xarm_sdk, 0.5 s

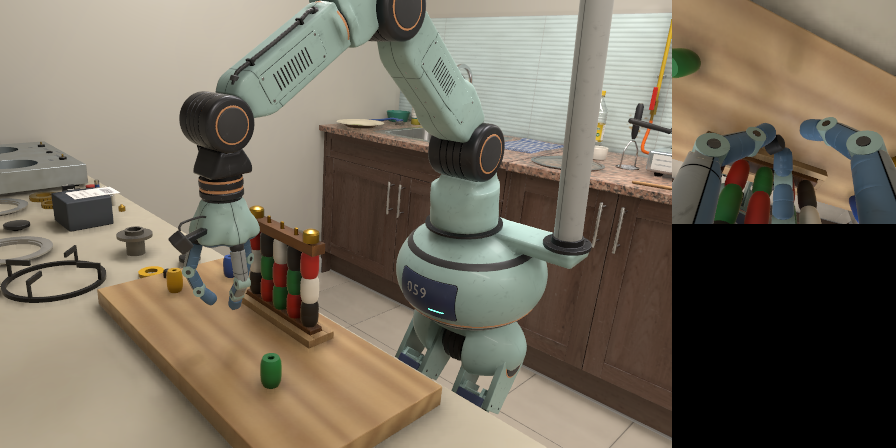R 551 10 107, -5 -1 -100, -12 -99 1, 22, tips 0 -18 147, 22 13 146, -13 6 145. Base. Camera 908 625 450, -64 -70 -31, -74 67 4
arm.set_servo_cartesian([550.6, 9.9, 106.7, 179.2, 2.6, -6.8])
arm.set_gripper_position(132)
arm.move_thumb(0.0, -17.5, 147.2)
arm.move_index(22.1, 12.5, 146.5)
arm.move_middle(-12.8, 6.4, 145.1)
base.move(0.0, 0.0, 0.0)

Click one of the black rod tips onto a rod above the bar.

arm.set_servo_cartesian([557.9, 10.6, 109.6, 179.6, 1.4, 13.9])
arm.set_gripper_position(43)
arm.move_thumb(0.0, -14.1, 146.0)
arm.move_index(21.8, 12.6, 146.9)
arm.move_middle(-10.7, 3.0, 143.5)
